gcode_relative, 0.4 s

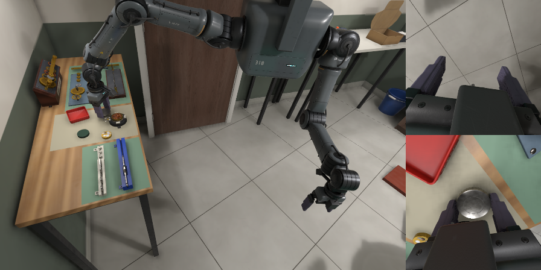R 116 -765 868, 0 1 -100, -99 16 0, 58. L 510 207 770, 0 0 -100, 0 -100 0, 94. Camera 926 -332 1566, -70 5 -71, -1 100 9

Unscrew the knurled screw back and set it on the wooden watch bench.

T1 G91 G1 X-0.2 Y-0.1 Z0.0 A0.0 B0.0 C0.0 S70.0
T2 G91 G1 X0.0 Y-0.2 Z0.0
